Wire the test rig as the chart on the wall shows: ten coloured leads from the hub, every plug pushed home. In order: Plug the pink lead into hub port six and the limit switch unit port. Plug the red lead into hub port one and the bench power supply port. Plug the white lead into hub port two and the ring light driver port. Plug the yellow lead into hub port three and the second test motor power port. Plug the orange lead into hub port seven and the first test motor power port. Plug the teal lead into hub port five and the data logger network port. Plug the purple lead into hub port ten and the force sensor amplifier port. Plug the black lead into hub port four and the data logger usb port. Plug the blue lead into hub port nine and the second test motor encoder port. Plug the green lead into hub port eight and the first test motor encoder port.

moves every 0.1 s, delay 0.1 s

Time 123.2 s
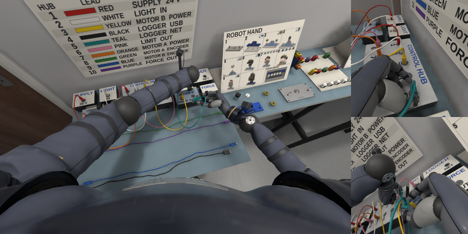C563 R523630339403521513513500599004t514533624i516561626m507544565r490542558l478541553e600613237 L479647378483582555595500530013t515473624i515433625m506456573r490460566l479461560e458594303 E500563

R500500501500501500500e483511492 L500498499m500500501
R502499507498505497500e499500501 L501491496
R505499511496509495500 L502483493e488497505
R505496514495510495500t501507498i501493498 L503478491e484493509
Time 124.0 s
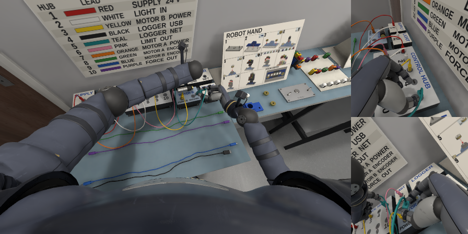C563 R527629350412535533538508592005t514533624i516561626m507544565r490542558l478541553e583622235 L480633372487582556598500522013t515473624i515433625m506457574r490460566l479461560e445585311 E500563

R505498515495511494500t502510497i502490497m500501499r500501499l501501499e462513506 L490485487496518502500e462484508
R505498515495511494500t502511497i502489497m500501498e468509509 L487488487497518502500e460490502
R505497515495511494500t502512496i502488496r500501498l500501499e478505512 L484490487497518502500e460492499
R505497514495511494500t501511497i501489497e485503514 L482492487497518502500e460491497
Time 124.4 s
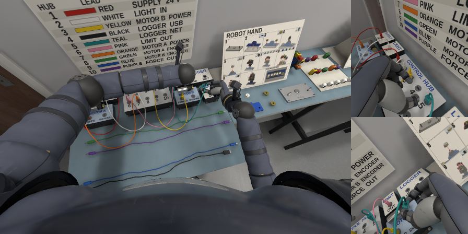C563 R530628356422545543553511584004t515533624i516560626m507545563r490543557l478542552e570626239 L476627366500584554600504495013t515473624i515433625m506457574r490460566l479461560e428580313 E500563

R504497514495510494500t502509497i501491497l500500499e488502516 L482493487498518502500e460490495
R504498514495510494500t501506499i500494499l501500500e490501518 L482495487498518502500e461489493
R504498515495511494500i501494498m500499501r500499501e492500520 L482495487497518502500
R505497515495511494500l501499501e495499522 L481495487497517502500
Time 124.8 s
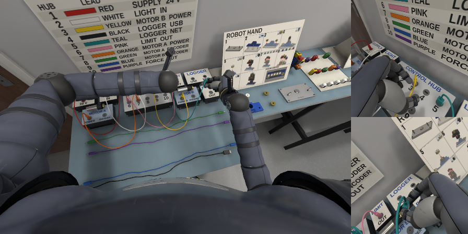C563 R532627363434555551566512574005t515533624i515561626m507545563r490543556l478542551e566626246 L468625361511586550594506468013t515473624i515433625m506457574r490460566l479461560e411575310 E500563

R504497515495510494500m500499502r500499502l500499502e497498523 L481495487497517501500
R504498515495510494500e498497524 L482495488498518501500
R504498515495511495500e499495525 L482495488498518502500
R504498515495511495500e500494527 L482496487497518502500
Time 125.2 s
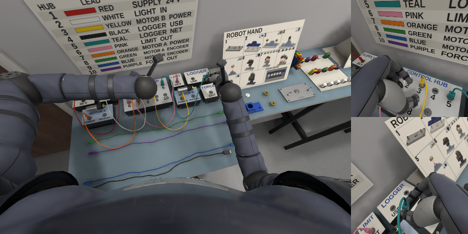C563 R535627370447564556578511562004t515533624i516561626m507544565r490542558l478541553e565625256 L461623355521588542583507444013t515473624i515433625m506457574r490460566l479461560e395569303 E500563

R505498516495510494500e501493528 L482495488497518502500
R505499516495510494500e501491528 L482495488498518502500
R504500515495511494500e501490528 L482495488498518501500
R504501515495511494500e501489529 L482495487497518501500
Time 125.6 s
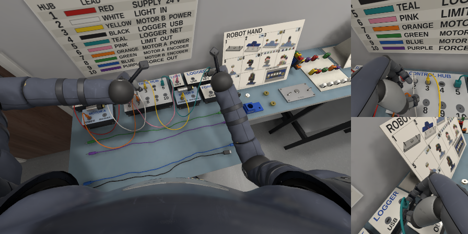C563 R537627377462572558587508548004t515533624i516561626m507544565r490542558l478541553e565621268 L453621349529590532564506424013t515473624i515433625m506457574r490460566l479461560e380562292 E500563

R504502515495510494500e500488528 L481495487497518502500
R504504515495510495500e499487527 L482495487498518502500
R504507513495511495500e499486526 L483495488498518501500
R503510511495510495500e499486523 L482495488497518501500
